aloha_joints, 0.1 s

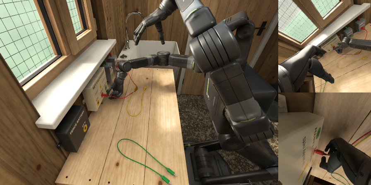R joints 90 35 -78 75 96 -58 147, 679 -83 69, 42 88 -24, -2 -25 -97, 9, tips 18 30 107, 18 65 108, 6 43 76, -10 40 66, -21 39 61. L joints 153 1 -86 70 104 -99 70, 430 -81 421, 0 0 -100, -100 0 0, 96, tips 15 12 123, 21 -106 124, 4 -106 125, -13 -107 122, -28 -104 102. Torso joints 173. Base. Camera 408 574 641, 9 -78 -62, -99 -11 -1
[2.670, 0.018, -1.507, 1.215, 1.807, -1.728, 1.225, 1.00, 0.015, 0.012, 0.123, 0.021, -0.106, 0.124, 0.004, -0.106, 0.125, -0.013, -0.107, 0.122, -0.028, -0.104, 0.102, 1.578, 0.608, -1.356, 1.309, 1.673, -1.009, 2.572, 0.10, 0.018, 0.030, 0.107, 0.018, 0.065, 0.108, 0.006, 0.043, 0.076, -0.010, 0.040, 0.066, -0.021, 0.039, 0.061, 0.173, 0.000, 0.000, 0.000]

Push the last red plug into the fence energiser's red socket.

[2.670, 0.018, -1.507, 1.215, 1.807, -1.728, 1.225, 1.00, 0.015, 0.012, 0.123, 0.021, -0.106, 0.124, 0.004, -0.106, 0.125, -0.013, -0.107, 0.122, -0.028, -0.104, 0.102, 1.577, 0.609, -1.356, 1.310, 1.673, -1.008, 2.573, 0.05, 0.018, 0.035, 0.107, 0.019, 0.060, 0.108, 0.006, 0.043, 0.075, -0.010, 0.040, 0.066, -0.021, 0.039, 0.060, 0.173, 0.000, 0.000, 0.000]
